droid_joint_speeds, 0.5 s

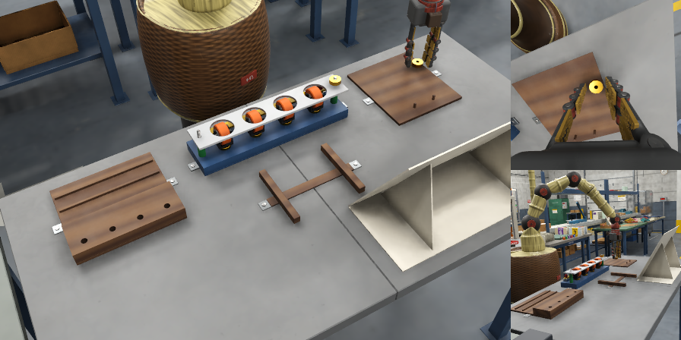R joints -31 26 33 81 0 40 63, 555 312 36, -1 0 -100, 53 85 -1, 41. Torso joints 255. Camera 1237 -832 992, -53 43 -73, 67 74 -5

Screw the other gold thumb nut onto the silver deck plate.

[0.00, 0.00, 0.01, 0.00, 0.00, -0.02, 0.02, 0.81, 0.000]
